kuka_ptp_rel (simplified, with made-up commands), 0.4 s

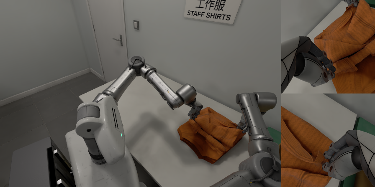R joints 87 32 -64 59 80 -91 43, 782 -135 128, -45 0 -89, 89 0 -45, 0, tips 19 50 131, 27 63 136, 7 60 136, -11 53 132. L joints 97 52 -84 124 69 -80 96, 598 55 156, -10 0 -99, -99 0 10, 0, tips 18 -47 133, 25 -58 135, 6 -55 135, -11 -55 131. Torso joints 588. Base. Camera 52 -257 792, 40 67 -63, 85 -53 -2

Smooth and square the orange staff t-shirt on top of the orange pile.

R: PTP_REL {A1 -0.11, A2 -0.02, A3 -0.04, A4 0.04, A5 -0.06, A6 0.10, A7 0.03}
L: PTP_REL {A1 -2.96, A2 -0.13, A3 -3.59, A4 3.08, A5 -10.76, A6 0.67, A7 4.60}
SET_torso({t1 1.5})
